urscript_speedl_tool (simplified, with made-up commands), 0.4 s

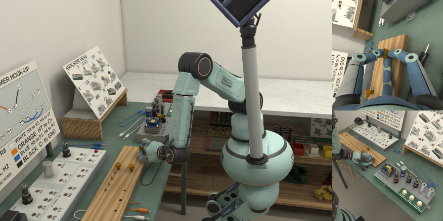R -115 771 1220, -59 38 71, 24 93 -29, 11, tips 0 -19 147, 11 4 145, -10 4 145. Base. Camera 1668, -1 42 91, 100 1 0

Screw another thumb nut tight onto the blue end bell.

speedl(in_tool([0.000, 0.000, 0.000, 0.00, 0.00, 0.00]), a=5)
rq_move(212)
set_thumb([0.000, -0.044, 0.012])
set_index([0.023, 0.018, 0.003])
set_middle([-0.024, 0.020, 0.004])
set_base([0.000, 0.000, 0.000])
